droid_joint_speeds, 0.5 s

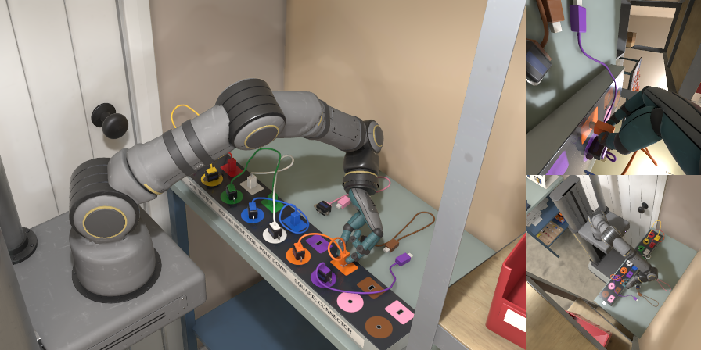R joints 27 56 24 79 118 -100 -95, 405 -201 925, -76 -3 -65, 4 -100 1, 2, tips 12 29 104, 13 49 105, 6 37 56. Torso joints 583. Base. Camera -251 -778 1838, 48 59 -65, 78 -62 1

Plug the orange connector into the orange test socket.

[0.10, -0.17, 0.05, 0.20, 0.05, 0.23, 0.25, 1.00, 0.001, 0.007, -0.003, 0.001, -0.010, -0.005, 0.000, 0.000, -0.004, 0.000, 0.000, 0.000, 0.000]
